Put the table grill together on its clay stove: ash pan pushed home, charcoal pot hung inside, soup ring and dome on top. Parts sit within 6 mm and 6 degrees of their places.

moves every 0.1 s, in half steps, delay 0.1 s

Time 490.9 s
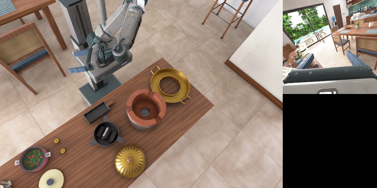C564 R428666368403521488493523597110e501642461

hold
B496500500
B487500500
B474500500
B461500500
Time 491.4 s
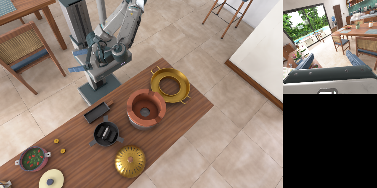C564 R425666371403521488493523597110e498642464

B450500500
B442500500
B436500500
B432500500
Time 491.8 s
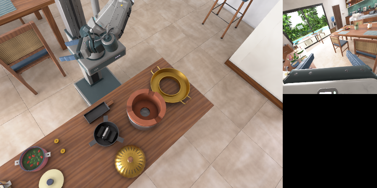C564 R412666386403521488493523597110e488642476

B432500500
B436500500
B442500500
B450500500
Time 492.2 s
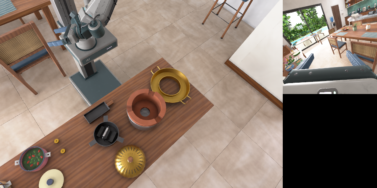C564 R394666406403521488493523597110e470642497

B460500500
B472500500
B486500500
hold
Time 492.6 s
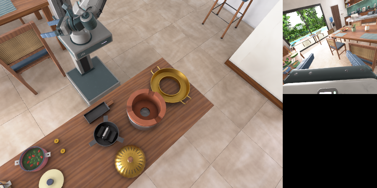C564 R384666418403521488493524597110e458642510

hold
hold
hold
hold
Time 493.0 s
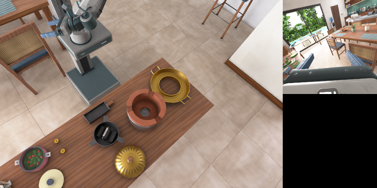C564 R384666418403521488493523597110e458642511

hold
hold
R501500497
R505502492501500502500
R509502488503498505500
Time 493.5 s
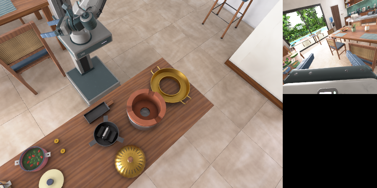C564 R384666417403521488493523597110e458642510

R515504482502496508500
R521506476503496510500
R525510468506496510500e512506474
R528514462507494512500e511506468
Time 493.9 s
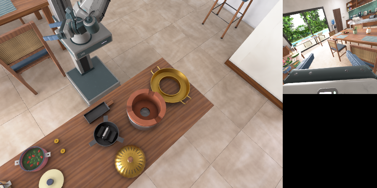C564 R388667413402515486489520597110e460644508

R532520455508494514500e515508463
R536526451509492515500e519514458
R542534445511490514500e519514454
R542542442512490516500e519516449
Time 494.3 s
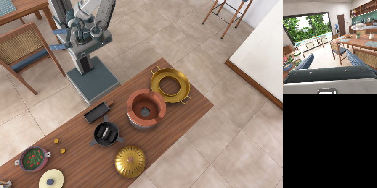C564 R396673402402505481482512598110e464647498

R545552438514488515500e517516443
R544562434515486514500e513518441
R545572436516486511500e511518437
R545584436517486509500e509520434
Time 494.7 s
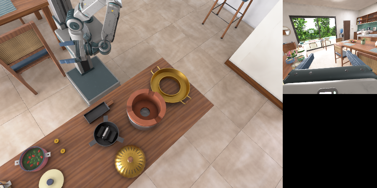C564 R404683391403498474474501597110e467650489

R548594436519484508500e506520431
R547604439519484505500e502520429
R547610446521484499500e496520428
R546616452520484495500e492520428
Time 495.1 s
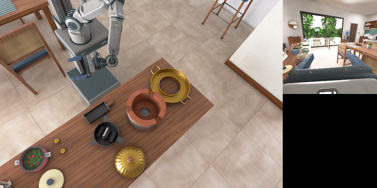C564 R414703379407497464465488593110e469654474

R547620458519482493500e487518428
R547622465520484490500e484518426
R549620473520484486500e477518427
R550618479518486483500e474518429
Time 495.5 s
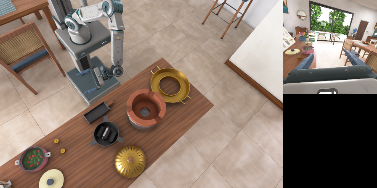C564 R424728371411507455454477586110e467659459

R553610487515488479500e472516433
R555602490514490477500e468514435
R558592496513490476500e464512440
R557582498512492474500e462512444
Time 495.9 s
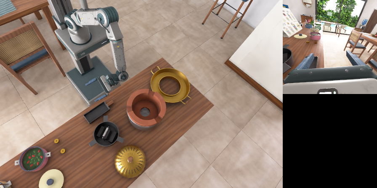C564 R435749368417525449444476579110e462663445

R556568499511494472500e459508447
R556556499509496472500e459508450
R556546499506496471500e460506456
R554536500504498472500e462508460
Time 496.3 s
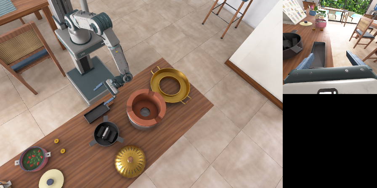C564 R447763368426543448437482576110e454666434

R548526499505500474500e464506463
R543518498504500476500e464504468
R539512495503502477500e467504473
R535506496502502480500e472504477
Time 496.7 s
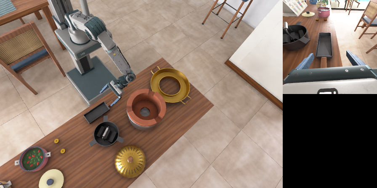C564 R458768368436558450435493575110e445667425

R530502496501502483500e477504481
R523500496501502486500e479502485
R517500497501500490500e484502489
R511498498500500493500e490502492
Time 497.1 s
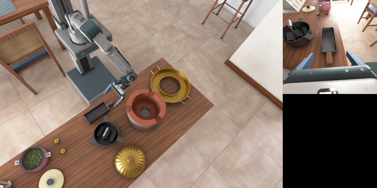C564 R462768367441564451435498576110e442668422

R506500499
hold
hold
hold
R493516497500500500460
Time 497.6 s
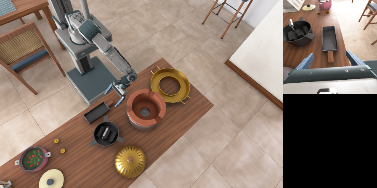C564 R464768366443566451435500576110e440668421

R489532493497502499460
R484550489497502499460
R483554487499500498478
R484550489
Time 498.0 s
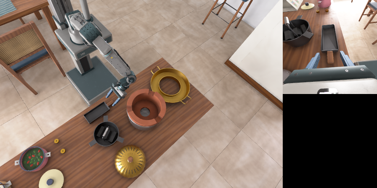C564 R462773365442565451436501577056e441671420

R488536491
R495518496
hold
R500500500
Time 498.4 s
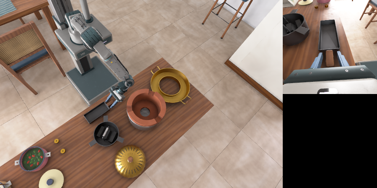C564 R459781363443566451436501577048e442676418

hold
R500500500500500500460
R500500500500500500460
R500500500500500500460
R498500501500500500477
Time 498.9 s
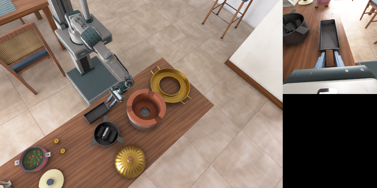C564 R459781363443566451436501577024e442676418

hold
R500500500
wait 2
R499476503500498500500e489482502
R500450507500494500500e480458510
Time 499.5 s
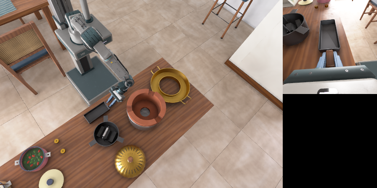C564 R459781363443566451436501577024e442676418

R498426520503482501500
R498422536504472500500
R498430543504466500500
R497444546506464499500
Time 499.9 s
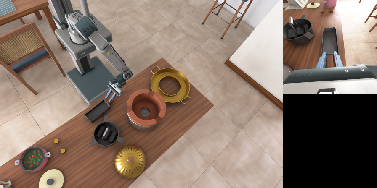C564 R459765369453567443423500564001e435659424

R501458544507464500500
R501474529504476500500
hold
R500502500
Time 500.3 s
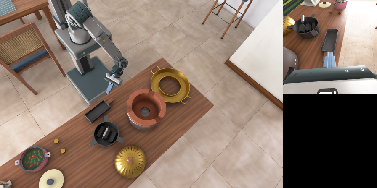C564 R459759376463569437413499549000e431650430

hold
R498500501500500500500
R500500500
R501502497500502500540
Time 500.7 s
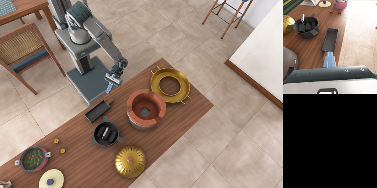C564 R459760375463569437413498549000e430650430

R501508495498510501540
R505516490496520500540
R512528481494528501514
R516534476494532501500
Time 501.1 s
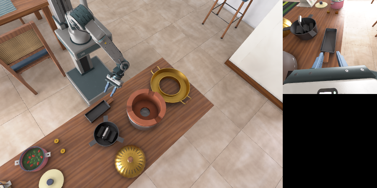C564 R460762374458568440418499557048e433653429

R515530479496528500500
R513522487496520500500
R508510493
hold
